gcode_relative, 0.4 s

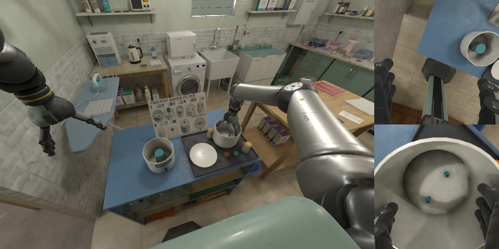R 619 -454 964, -1 -1 -100, -76 -65 1, 124, tips 0 -72 145, 23 70 146, 0 70 147, -23 70 146. L 486 259 1290, 0 1 -100, 35 -94 -1, 126, tips 0 76 145, 23 -74 147, 0 -74 147, -23 -74 147. Base. Head -16 46. Camera 135 -23 1619, 66 -19 -72, -27 -96 0

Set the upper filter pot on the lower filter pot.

T1 G91 G1 X-0.7 Y-0.6 Z-9.1 A-0.1 B-0.3 C0.0 S123.6
T2 G91 G1 X-0.5 Y-0.1 Z0.2
